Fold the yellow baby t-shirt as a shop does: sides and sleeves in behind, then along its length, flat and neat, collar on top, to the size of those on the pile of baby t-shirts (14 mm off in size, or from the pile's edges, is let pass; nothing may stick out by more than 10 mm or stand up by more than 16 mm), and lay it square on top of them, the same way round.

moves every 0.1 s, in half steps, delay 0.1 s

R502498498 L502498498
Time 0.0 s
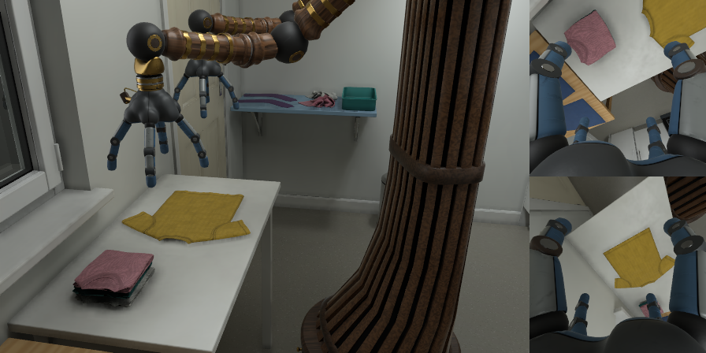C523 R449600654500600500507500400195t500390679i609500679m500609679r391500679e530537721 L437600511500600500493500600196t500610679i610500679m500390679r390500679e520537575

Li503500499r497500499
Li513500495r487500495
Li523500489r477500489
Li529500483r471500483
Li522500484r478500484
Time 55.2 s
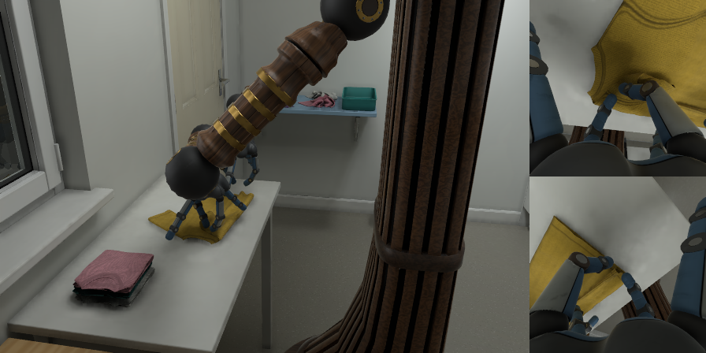C523 R479668642500600501595501468028t500476679i643500660m500524678r360500663e554553700 L459674569500600500430500572012t500516679i646500658m500484679r359500662e466589466

L504500499r496500496
L504502499r498500498
Lr497500497
L502502498
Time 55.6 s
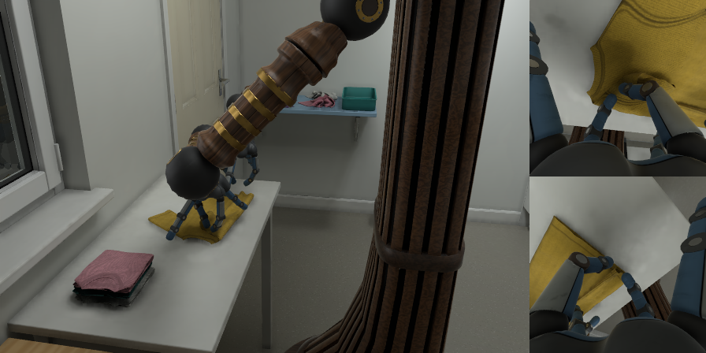C523 R479668642500600501595501468028t500476679i643500660m500524678r360500663e554553700 L459674569500600500430500572012t500516679i646500658m500484679r357500660e466589466

L502502498
L502502498
L500502498
L500502498
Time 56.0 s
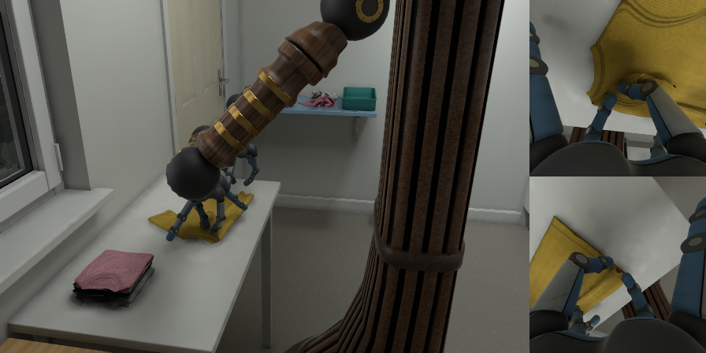C523 R479668642500600501595501468028t500476679i643500660m500524678r360500663e554553700 L459675569500600500430500572012t500516679i646500658m500484679r357500660e467589466

L502502498
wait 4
L502500498
hold
L502502498
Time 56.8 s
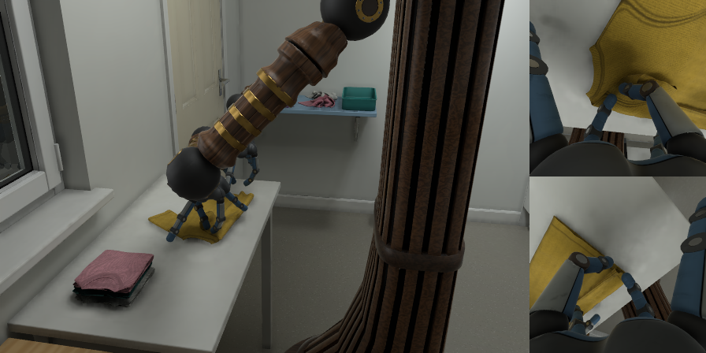C523 R479668642500600501595501468028t500476679i643500660m500524678r360500663e554553700 L459676569500600500430500572012t500516679i646500658m500484679r357500660e467589466

hold
L502502498
L500502498
L502502498
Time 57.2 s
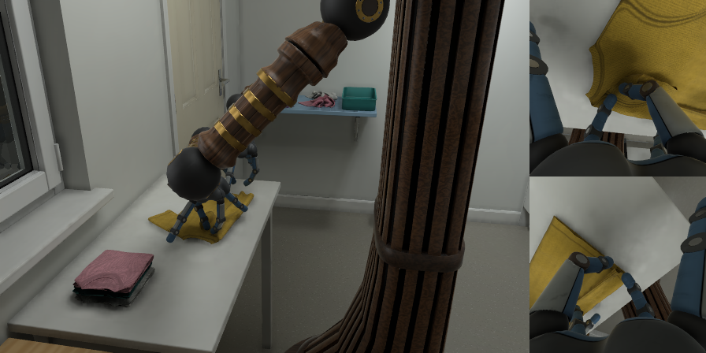C523 R479668642500600501595501468028t500476679i643500660m500524678r360500663e554553700 L459676569500600500430500572012t500516679i646500658m500484679r357500660e467590466

L502502498
L500502498t500503500m500497500
L498500500
L498500502t500506500m500494500
L496500503t500506501m500494501
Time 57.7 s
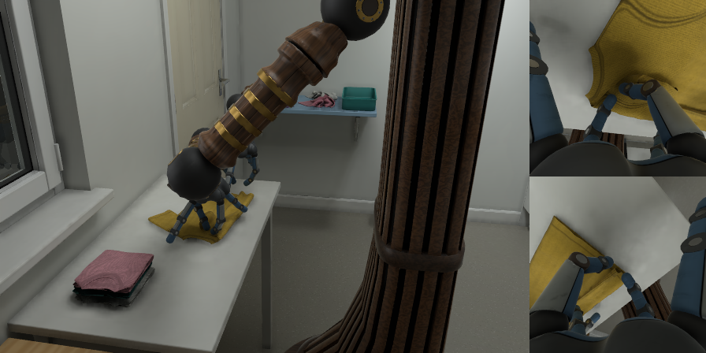C523 R479668642500600501595501468028t500476679i643500660m500524678r360500663e554553700 L459677569500600500430500572014t500517678i646500658m500483678r357500660e467590466

L496500503t500508501m500492501
L498500502t500507501m500492501
L498502502t500509500m500491501
L498500502m500491502
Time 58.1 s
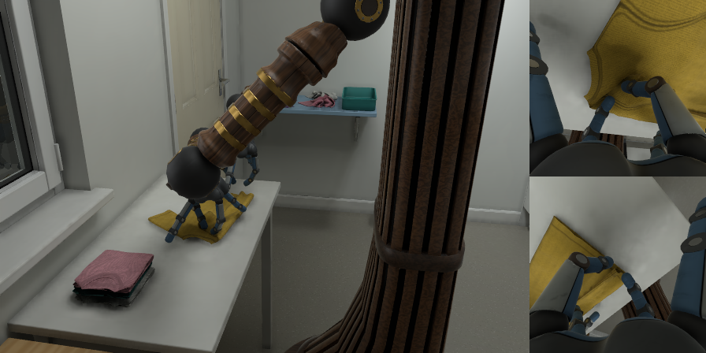C523 R479668642500600501595501468028t500476679i643500660m500524678r360500663e554553700 L458677570500600500430500572026t500523678i646500658m500477678r357500660e467589468

L496500503t500509501m500490501
L496502503t500508502m500491502
L498502502t500509502m500489502
L498502500t500506501m500494501r497500498
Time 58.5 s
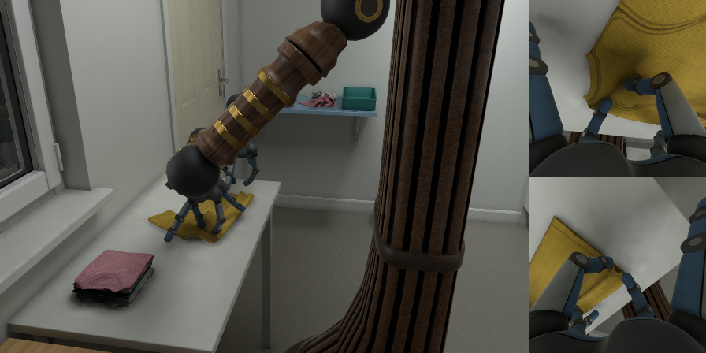C523 R479668642500600501595501468028t500476679i643500660m500524678r360500663e554553700 L457677571500600500430500572039t500530677i646500658m500471678r357500660e466589469

L498502500t500506501m500494501r496500496
L498502502t500502501m500498501r498500498
L496502503t500502502
L496502503m500497502
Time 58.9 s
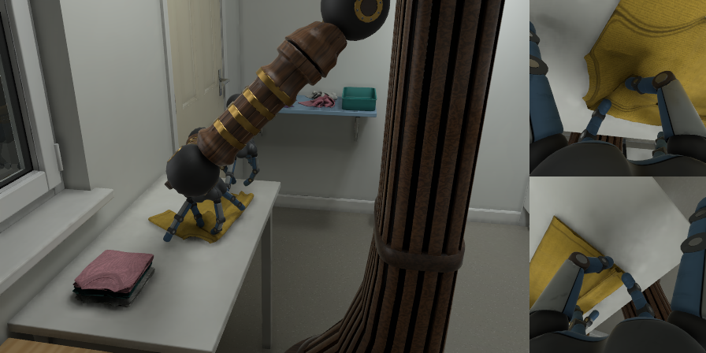C523 R479668642500600501595501468028t500476679i643500660m500524678r360500663e554553700 L456677572500600500430500572044t500532677i646500658m500468677r354500657e466589469

L498502502t500506502m500494502
L498502502t500507501
L498502502t500510502m500492501
L496502503t500512502m501489501
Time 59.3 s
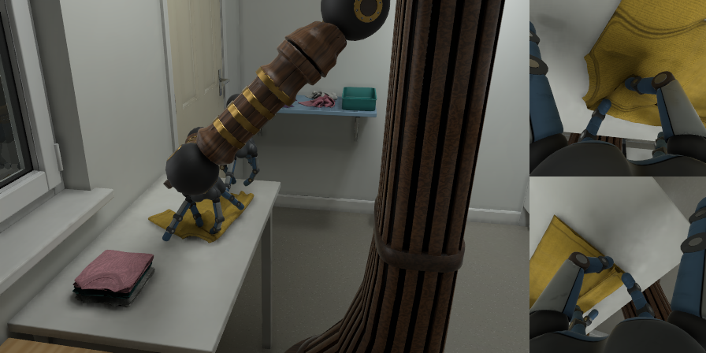C523 R479668642500600501595501468028t500476679i643500660m500524678r360500663e554553700 L455677573500600500430500572045t500532677i646500658m500467678r354500657e465589470

Lt500512503m501488502
Lt500511503m501488503
Lt500510503
Lm500490503
Lt500510503
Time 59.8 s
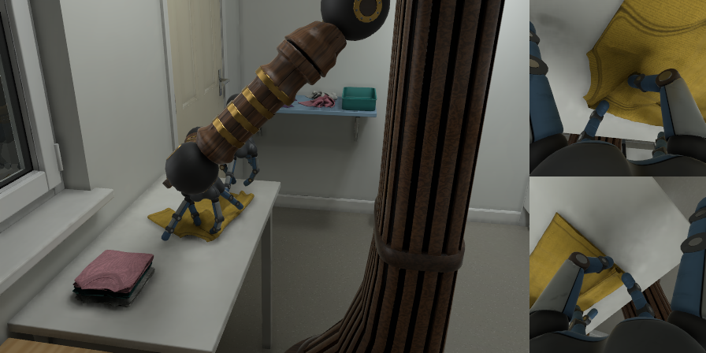C523 R479668642500600501595501468028t500476679i643500660m500524678r360500663e554553700 L454677573500600500430500572057t500539678i646500658m500462677r354500657e465588471

L502496498t500502501m500498501r501500501
L502492498t500495499i495500504m500508498r505500504
L500488498t500488496i493500506m500517494r507500506
L500482498500498500500t500487495i492500506m500519493r508500506
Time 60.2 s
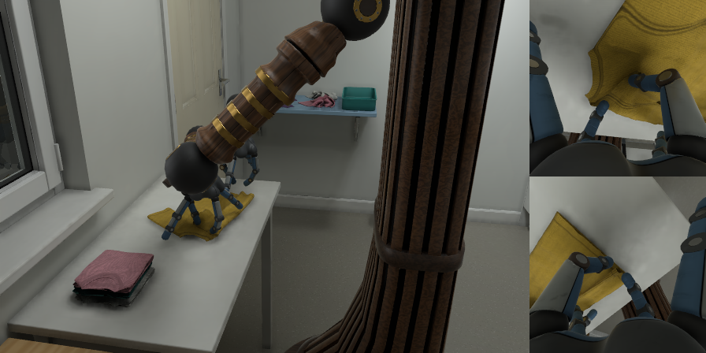C523 R479668642500600501595501468028t500476679i643500660m500524678r360500663e554553700 L454676573500600500431500572054t500538678i643500660m500464677r357500660e465588471

L500478498t500483493i492500506m500523489r508500506
L502476498t500483492i492500506m500523488r508500506
L500478498t500510506i509500493m500486508r491500493
L498486498t500511509m500484513
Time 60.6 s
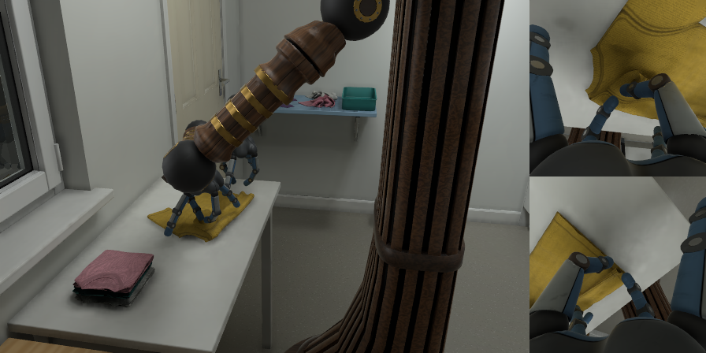C523 R479668642500600501595501468028t500476679i643500660m500524678r360500663e554553700 L454671573500600500430500571007t500517669i634500667m500491665r366500667e464587470

Lt500508507
Lt500497500i503500497m500500501r497500498
Lt500498500i501500499m500499500r499500499
L502498498m500499500
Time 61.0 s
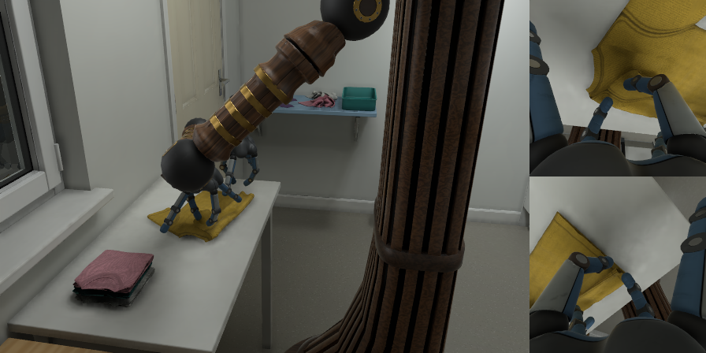C523 R479668642500600501595501468028t500476679i643500660m500524678r360500663e554553700 L454670573500600500430500571034t500527679i645500658m500474678r354500658e463587470

hold
L494496499r498500498
L484492498
L475488498
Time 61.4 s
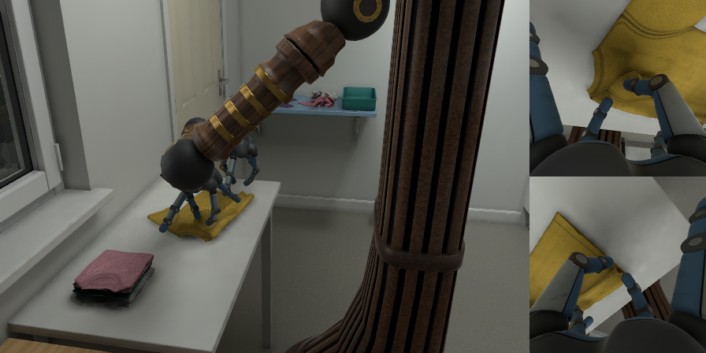C523 R479668642500600501595501468028t500476679i643500660m500524678r360500663e554553700 L453670573500600500430500571036t500528679i646500658m500473678r356500659e463586470

L469486499
L464484500500498500500
L461482498
L459480498
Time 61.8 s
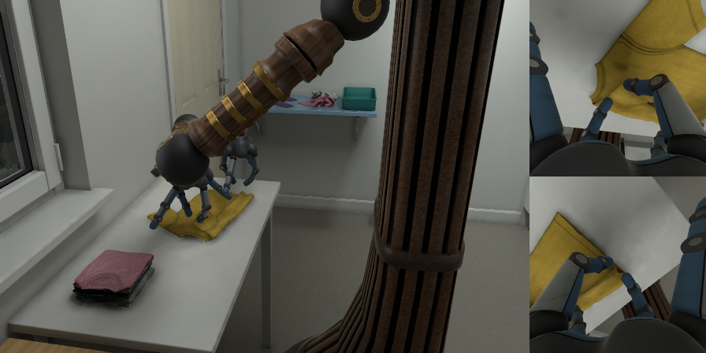C523 R479668642500600501595501468028t500476679i643500660m500524678r360500663e554553700 L445667574500600499429501571036t500528679i646500658m500473678r356500659e461584471

L459482498
L459482498
L459482498502498502500
L461482498
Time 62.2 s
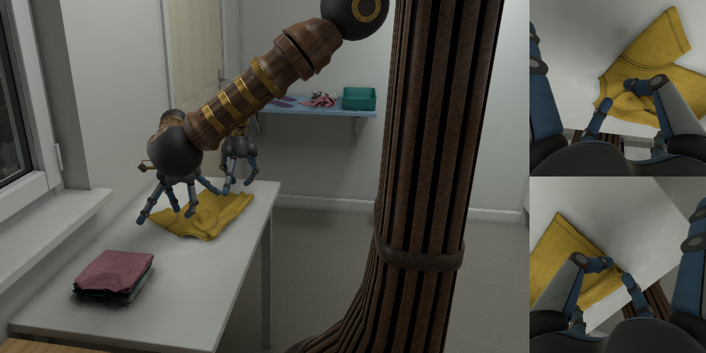C523 R479668642500600501595501468028t500476679i643500660m500524678r360500663e554553700 L436663574500600500429501571036t500528679i646500658m500473678r356500659e458580472

L465484499
L469486499
L473488498
L484490498
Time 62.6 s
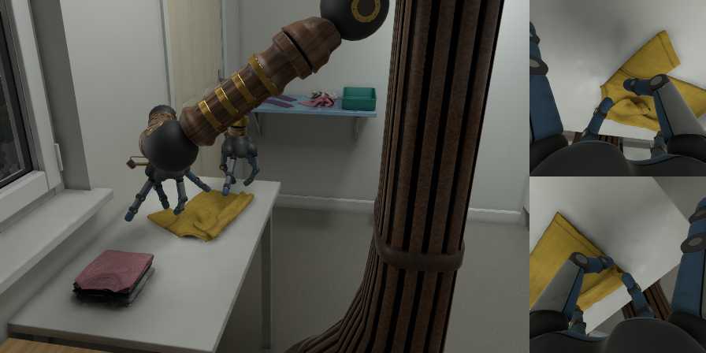C523 R479668642500600501595501468028t500476679i643500660m500524678r360500663e554553700 L428660574500600500429500570036t500528679i646500658m500473678r356500659e455577473

hold
hold
hold
hold
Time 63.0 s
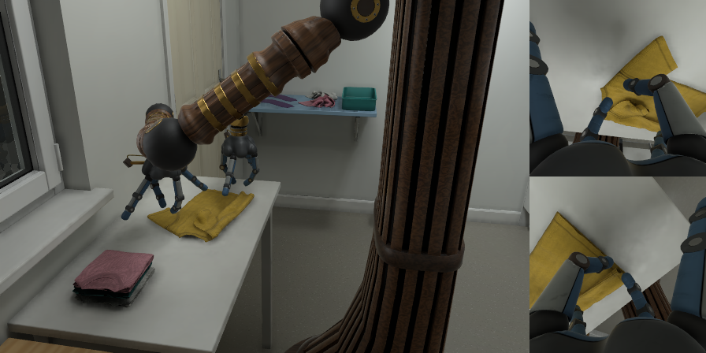C523 R479668642500600501595501468028t500476679i643500660m500524678r360500663e554553700 L426659574500600500429500570036t500528679i646500658m500473678r356500659e455576474

L502498498500492500500t500496500m500503500r498500498
L502498498500484500500t500491500m500508500
L502496498500482500500t500489500m500511500
L502496498500480500500t500494497i498500501m500509496r499500499
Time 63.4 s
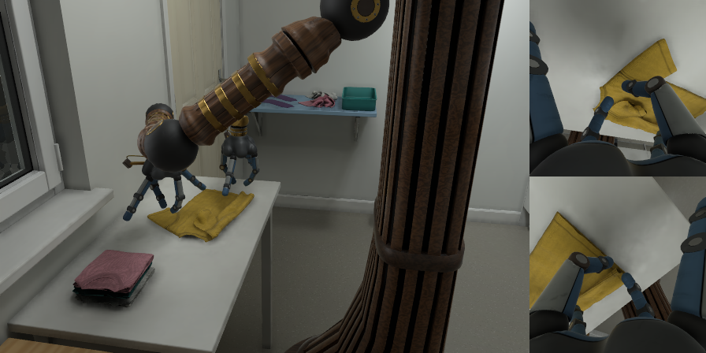C523 R479668642500600501595501468028t500476679i643500660m500524678r360500663e554553700 L427659574500600500424500564025t500521679i646500658m500477679r357500660e455577474

L502496498500478500500t500499500i500500499m500501500r497500497
L504496497500478500500t500500501i501500499m500501500r497500497
L504496497500476500500t500491496i498500502m500512494r499500499
L504498497500474500500t500499500i501500500m500500501r497500497
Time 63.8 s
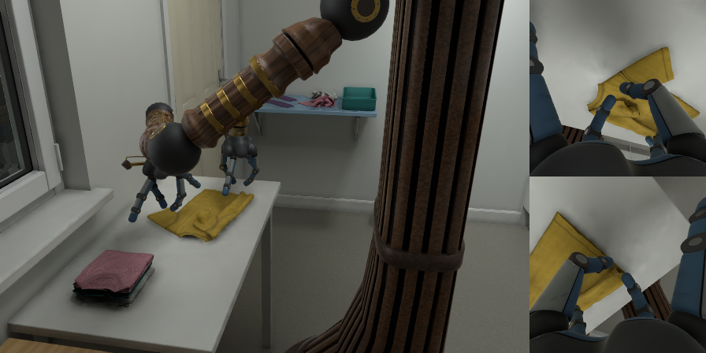C523 R479668642500600501595501468028t500476679i643500660m500524678r360500663e554553700 L427659574500600500414500551015t500517679i646500657m500482678r358500661e457579474

L504498497500472500500t500499499i500500501m500501500
L502496498500470500500t500493496i495500504m500510494r499500499
L504498497500470500500t500501501i500500499m500498501r496500496
L506498499500470500500t500496498i498500502m500506497r498500498
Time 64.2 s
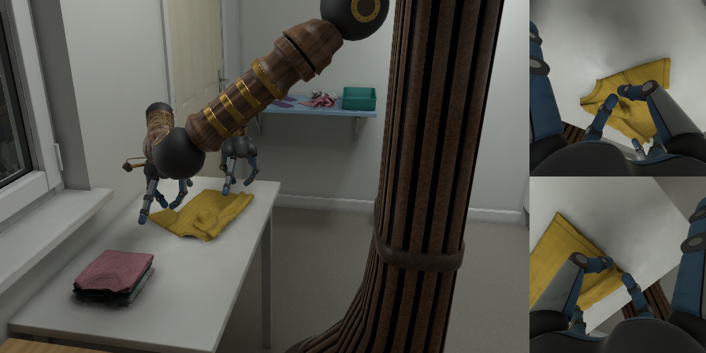C523 R479668642500600501595501468028t500476679i643500660m500524678r360500663e554553700 L427658574500600500405500530000t500510675i642500661m500491673r359500662e459581474

L504498497500468500500t500491495i494500505m500513492r501500501
L504498497500466500500t500503502i502500499m500495503r494500495
L506500499500466500500t500505503i498500501m500494504r497500497
L506498499498466502500t500506504i505500495m500492506r494500495
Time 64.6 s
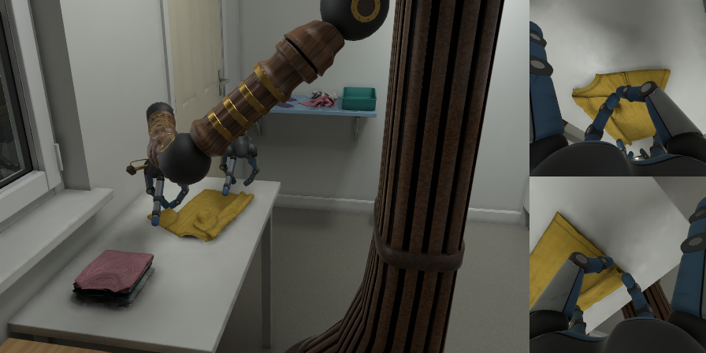C523 R479668642500600501595501468028t500476679i643500660m500524678r360500663e554553700 L428659574501600500400501506001t500511676i643500661m500490675r358500661e461585475

L510500500498464502500i504500496m500496503r495500496
L513500504500464500500t500502501i503500497r495500496e510510511
L515502508500466500500i503500497
L518502509500466500500
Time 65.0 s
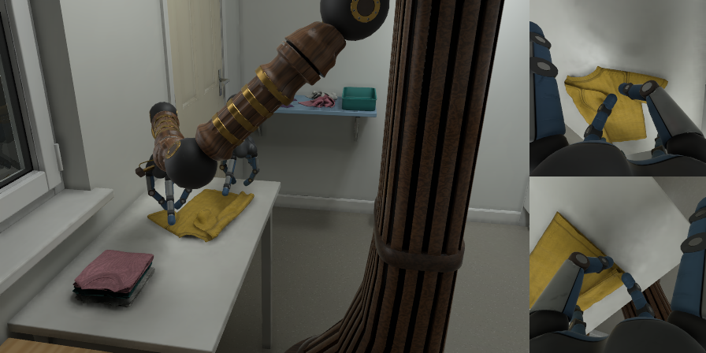C523 R479668642500600501595501468028t500476679i643500660m500524678r360500663e554553700 L429659575500600500402500478011t500515679i639500663m500485679r354500658e464588476

L520504511500464500500i508500493r499500499
L520504511500464500500i508500493
L522506513500466500500
L522506515500466502500
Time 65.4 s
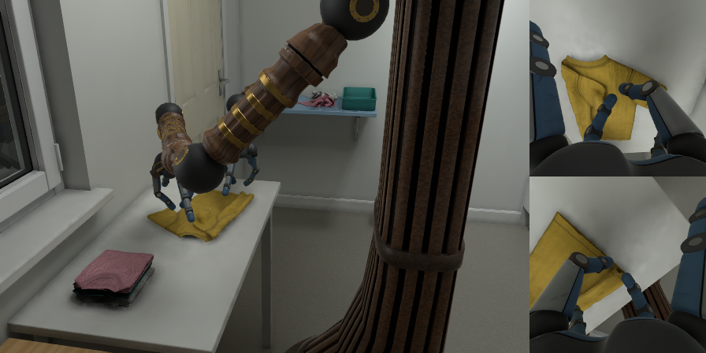C523 R479668642500600501595501468028t500476679i643500660m500524678r360500663e554553700 L434660578501600500412500453011t500516679i642500661m500485679r356500659e468591479

L525506516500464502500i505500496
L527508516500466500500
L527508516500470500500i503500497
L524510514500472500500
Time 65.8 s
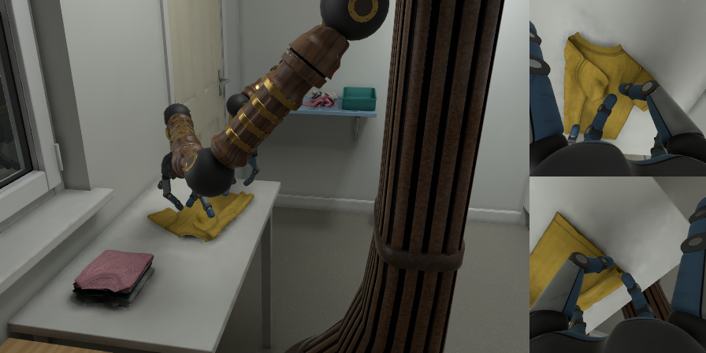C523 R479668642500600501595501468028t500476679i643500660m500524678r360500663e554553700 L439662582500600499427500431011t500516679i646500658m500485679r356500659e473596483

L520508513500478500500
L520510511500482500500
L518510509500486502500
L515510508502488502500
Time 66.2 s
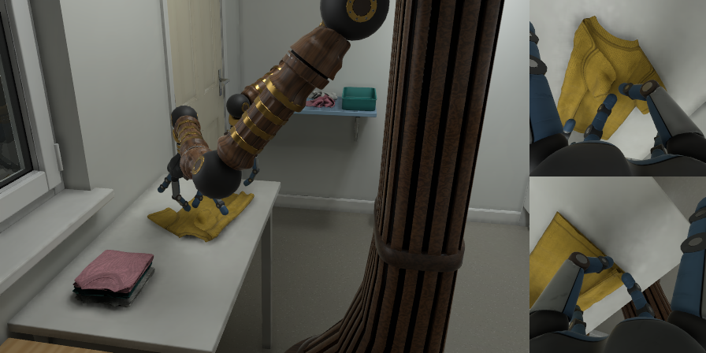C523 R479668642500600501595501468028t500476679i643500660m500524678r360500663e554553700 L443664585501600499440500420011t500516679i646500657m500485679r356500659e476598486

L513512508502490500500
L513512508500490500500
L513512506500490500500
L513514506500492500500
